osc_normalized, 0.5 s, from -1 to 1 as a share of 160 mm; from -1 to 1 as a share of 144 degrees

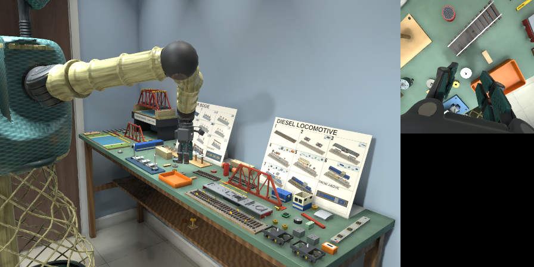R 601 -337 83, 0 0 -100, -81 -59 0, 50. Base. Camera -261 -1472 529, 62 75 -22, 77 -64 3

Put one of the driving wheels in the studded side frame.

[-0.001, -0.007, -0.081, 0.000, 0.000, 0.000, 0.71, 0.000, 0.000, 0.000]
